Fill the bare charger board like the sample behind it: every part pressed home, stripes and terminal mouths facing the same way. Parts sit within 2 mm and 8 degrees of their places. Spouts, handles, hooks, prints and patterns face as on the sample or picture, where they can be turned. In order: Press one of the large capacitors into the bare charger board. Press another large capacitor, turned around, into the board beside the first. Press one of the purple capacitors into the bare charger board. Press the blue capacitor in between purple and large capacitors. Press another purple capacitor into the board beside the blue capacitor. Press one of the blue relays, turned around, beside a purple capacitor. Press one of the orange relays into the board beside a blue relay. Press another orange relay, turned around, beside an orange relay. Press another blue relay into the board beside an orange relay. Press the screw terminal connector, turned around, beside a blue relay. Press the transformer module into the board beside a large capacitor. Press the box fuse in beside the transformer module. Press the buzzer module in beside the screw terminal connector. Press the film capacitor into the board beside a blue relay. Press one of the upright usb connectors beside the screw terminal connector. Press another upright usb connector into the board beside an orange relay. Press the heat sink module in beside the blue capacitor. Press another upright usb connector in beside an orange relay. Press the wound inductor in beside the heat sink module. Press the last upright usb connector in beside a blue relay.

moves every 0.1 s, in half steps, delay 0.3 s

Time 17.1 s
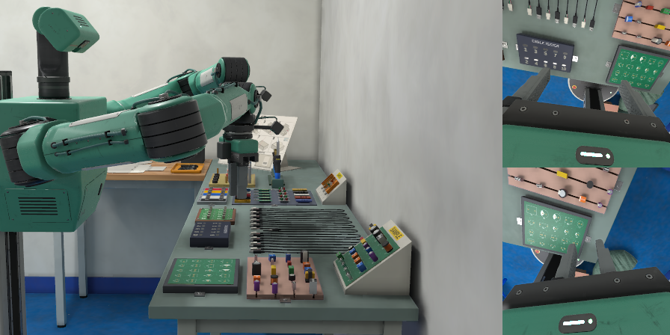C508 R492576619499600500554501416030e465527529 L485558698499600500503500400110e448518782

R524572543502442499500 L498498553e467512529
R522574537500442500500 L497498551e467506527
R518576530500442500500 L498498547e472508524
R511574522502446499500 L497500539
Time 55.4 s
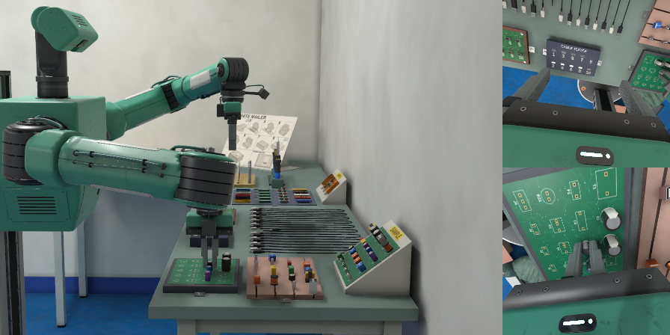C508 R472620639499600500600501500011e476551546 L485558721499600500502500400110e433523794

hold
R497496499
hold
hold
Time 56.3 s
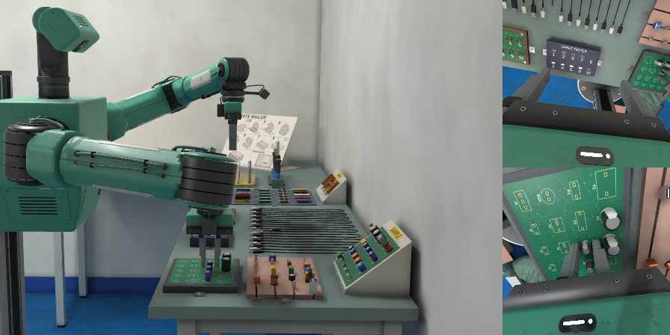C508 R473619639499600500600501500021e476550546 L485558721499600500502500400110e433523795

R537466499499546498500
R560482498499572498500
R566494496500586500500
R562498497499588498500
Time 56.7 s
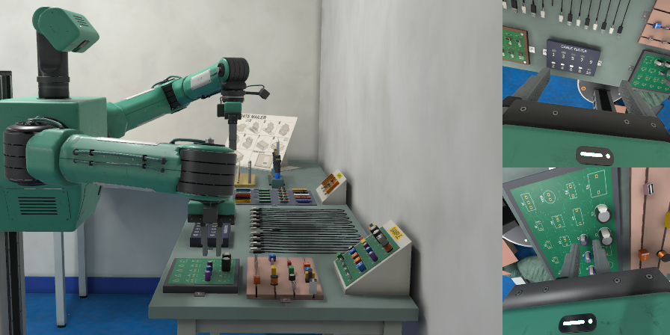C508 R475610639499600500599501488025e476545546 L485558721499600500502500400110e433524794

R556500497499588498500e504498507
R554500498501588497500
R551498496501586497500
R549500497499586498500
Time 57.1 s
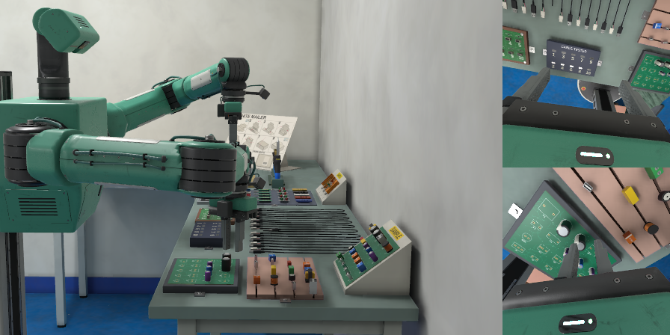C508 R489609639499600499573500431025e477545547 L485558721499600500502500400110e433523794

R549498497499588498500
R547498498501588497500e506498513
R549498497501586497500
R550498499499586498500
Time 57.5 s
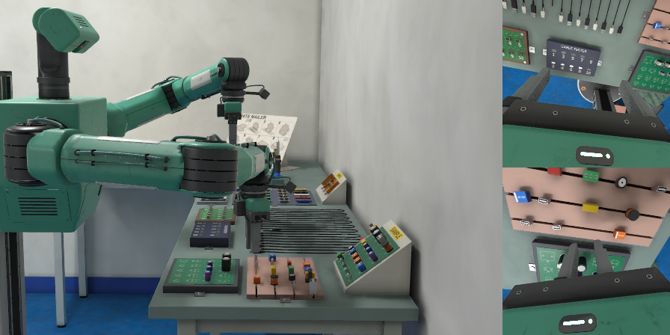C508 R501609639499600499515499401025e478546549 L485558721499600500502500400110e433523794

R552498498499588498500
R554498498501588497500e508500520
R558500497501588497500 Le502494499
R560502496501586497500
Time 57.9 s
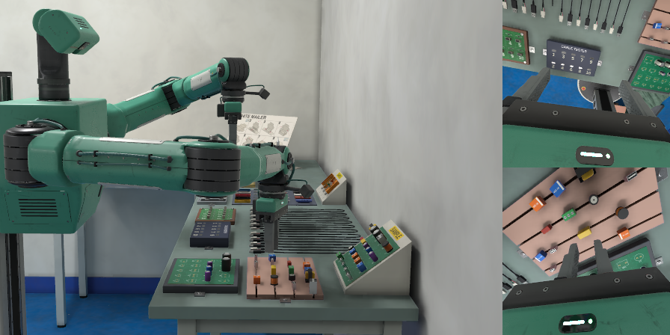C508 R512609639498600499451499413025e479547552 L485558721499600500502500400110e433524794

R558512497499580498500
R552522498499570498500
R535524497501544497500
R512524498501518497500
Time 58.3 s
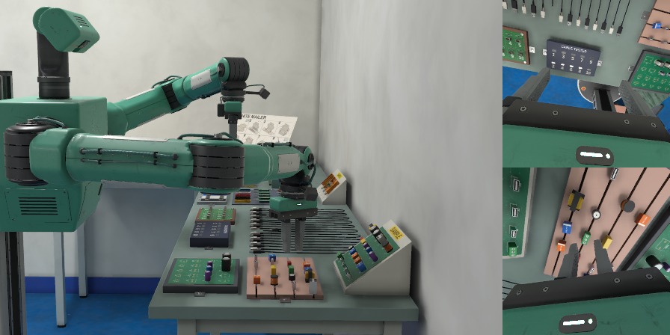C508 R525610639499600500408499461025e481547558 L485558721499600500502500400110e433523795

R501514497
hold
R497500499500500500500
hold
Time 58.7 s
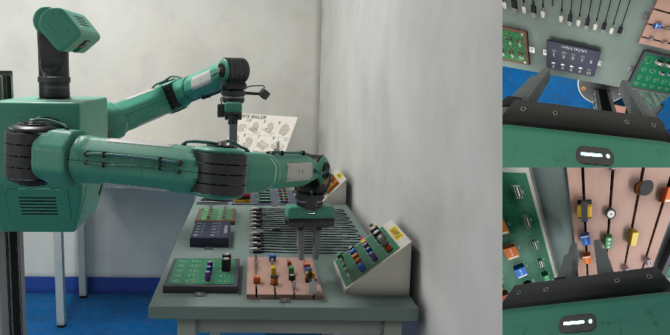C508 R532615639499600500401499488025e481550560 L485558721499600500502500400110e433523795

hold
R497506497502500499500
R497516497
R499524496
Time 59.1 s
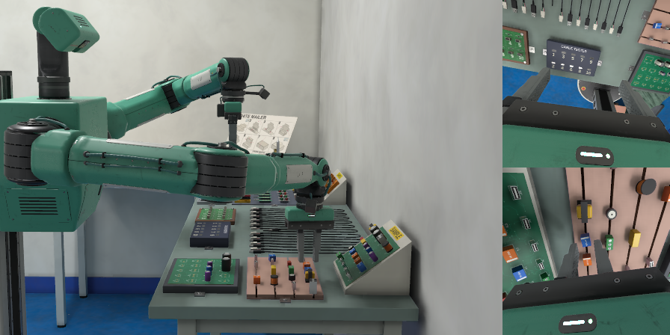C508 R532616639499600500401499488025e481550560 L485558721499600500502500400110e433523795

R499524498
R500518500
R497512499
R497506499
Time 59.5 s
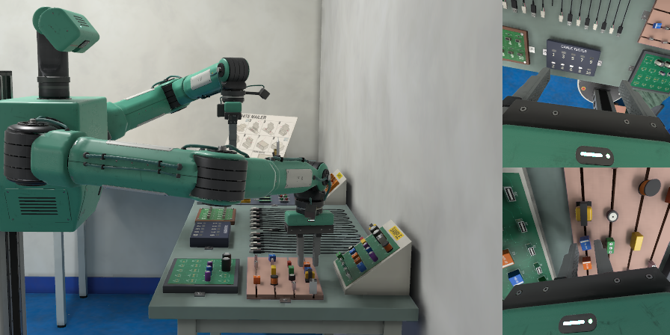C508 R532620638499600501401499488025e481553560 L485558721499600500502500400110e433523795

hold
hold
R497498499502500499475
hold
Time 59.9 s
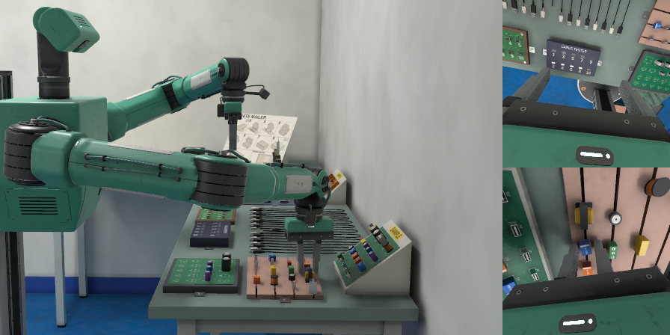C508 R532623639499600501401499488025e481554560 L485558721499600500502500400110e433523795

hold
hold
hold
hold
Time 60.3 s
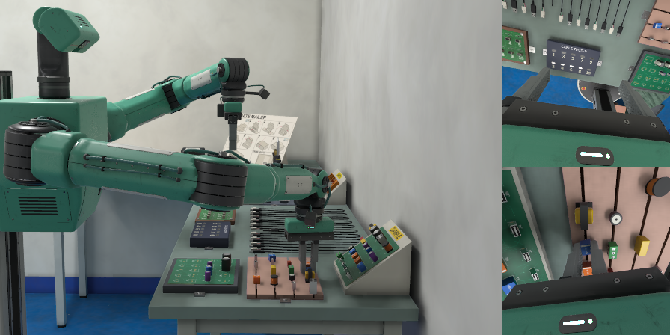C508 R532623639499600502401499488014e481554560 L485558721499600500502500400110e433523795

R499492496
R499484496
R497476499
R493470498500496500500
R482458495500476500500
R465452490500452500500e495470478
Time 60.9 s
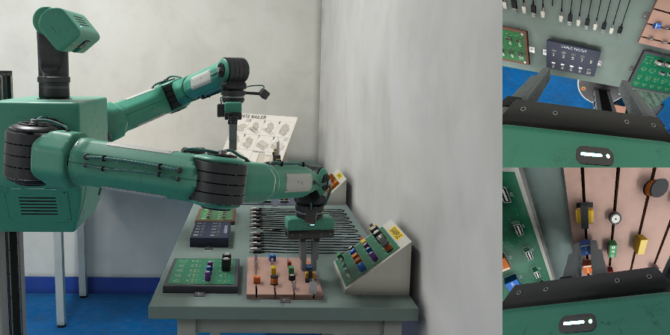C508 R532621638499600502401499488014e481553560 L485558721499600500502500400110e433523795

R445460484498432501500
R429474480498420501500
R424490480500414500500
R427496481501412502500e483498459
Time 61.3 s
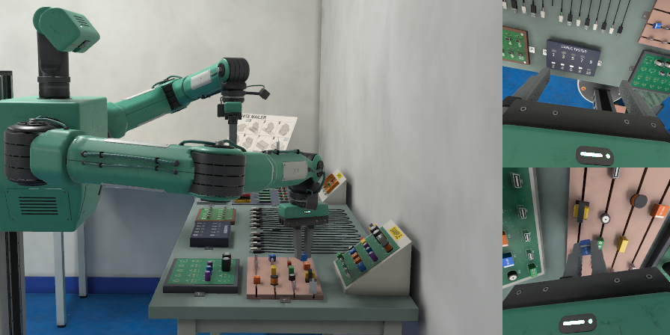C508 R525611637500600501410500457014e480547554 L485558721499600500502500400110e433523795

R431500482499412503500e485496465
R433500481499412503500e487494471
R436500482499414503500
R436496484500412500500
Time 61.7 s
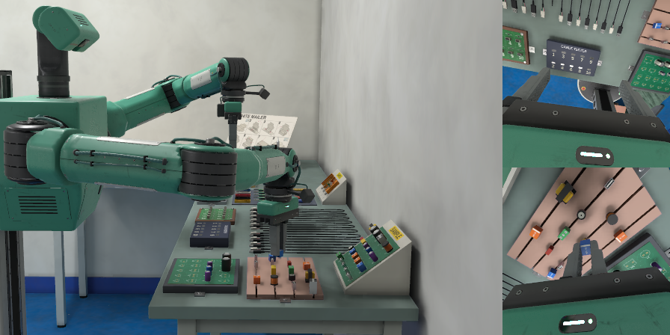C508 R510610632500600501455501411014e476546545 L485558721499600500502500400110e433523795

R436500482500412500500
R436500482501412502500e485496473
R436498482499412503500
R436498482498414501500
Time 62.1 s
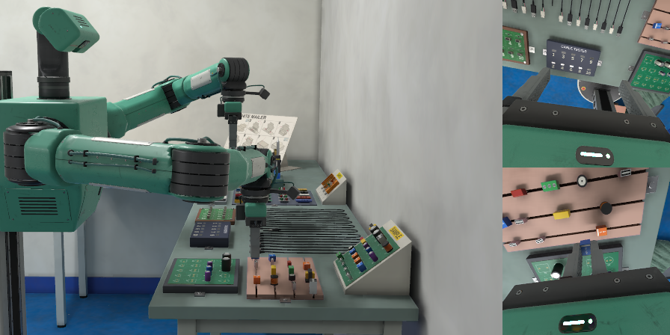C508 R496610628500600501519501402014e472546538 L485558721499600500502500400110e433523795

R431500482501412502500
R427500481501412502500
R420498479501412502500e484494476
R419502477499416503500e485492478
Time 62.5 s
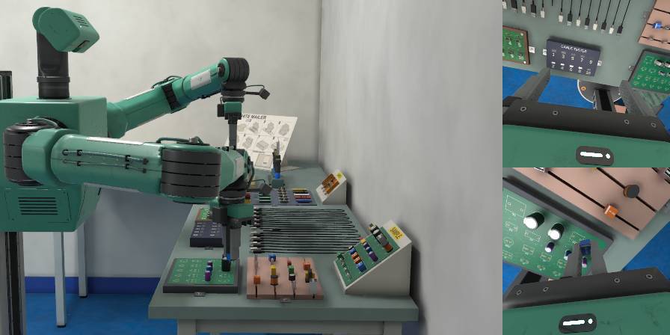C508 R484610625500600500570500428014e470545534 L485558721499600500502500400110e433523795

R433516481498432501500
R452530486500454500500
R473534494501476502500
R491530497
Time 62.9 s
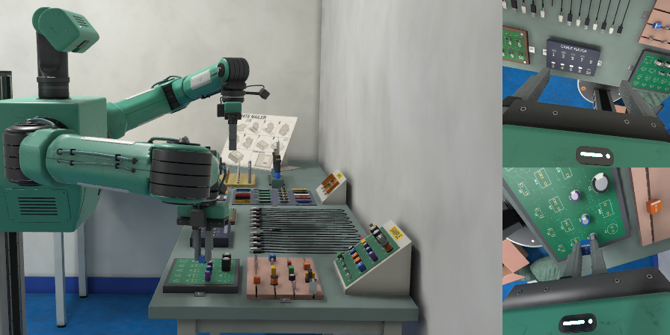C508 R466612620499600500599501489014e466545527 L485558721499600500502500400110e433523794

R500518500
hold
hold
R497498499
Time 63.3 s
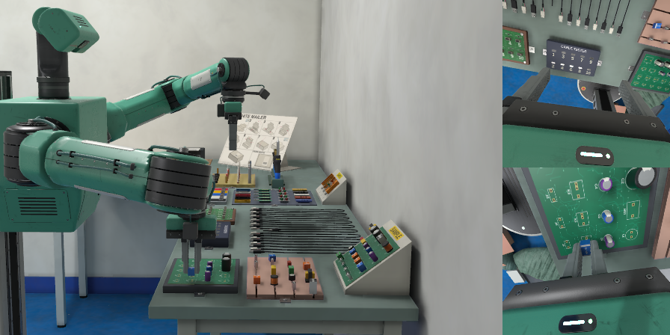C508 R463618619498600500600502499014e465549527 L485558721499600500502500400110e433523794

hold
R499502498
R499506498499500498500
R499508496
R499508496
R497510499
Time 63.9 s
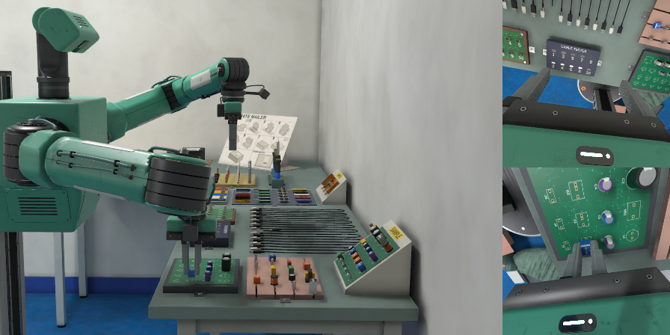C508 R463618619499600500600501499014e465549527 L485558721499600500502500400110e433523794

R498516501
R498528501
R497538499
R497534499
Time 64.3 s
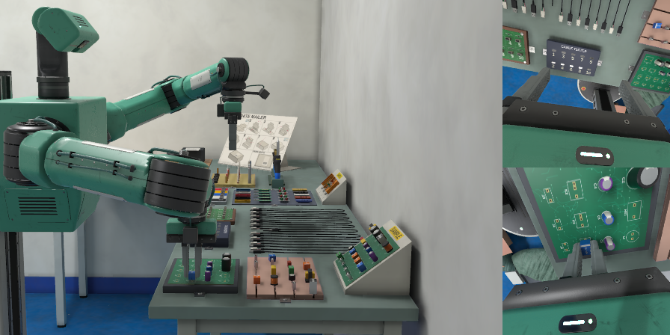C508 R464620619500600500600500499014e465550527 L485557721499600500502500400110e433523794

R497532499
hold
hold
R497514499
